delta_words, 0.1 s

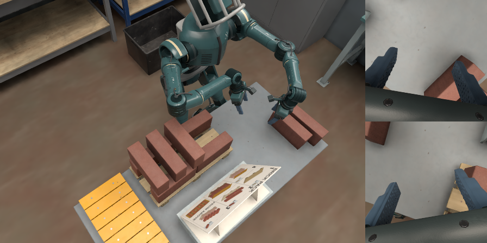R 355 1204 805, 41 90 -16, -37 0 -93, 78. L 497 1205 748, -20 98 8, 37 0 93, 78. Base. Camera 1536, 3 86 50, 100 -4 0

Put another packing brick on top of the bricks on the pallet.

R left 1 tipaway 0 L left 1 up 1 tipaway 0 B499527553
